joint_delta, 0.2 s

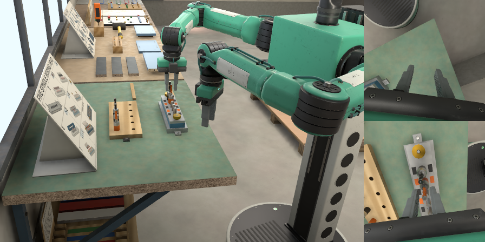R joints 100 72 -100 124 -88 87 -25, 462 -349 124, 0 0 -100, -97 24 0, 23. L joints 94 25 -88 109 94 -93 -145, 502 35 168, 0 0 -100, 76 65 1, 42. Torso joints 621. Base. Camera 1015 911 675, -39 -80 -46, -91 42 4

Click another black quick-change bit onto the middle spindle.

R543492522485547545494500 B500500500
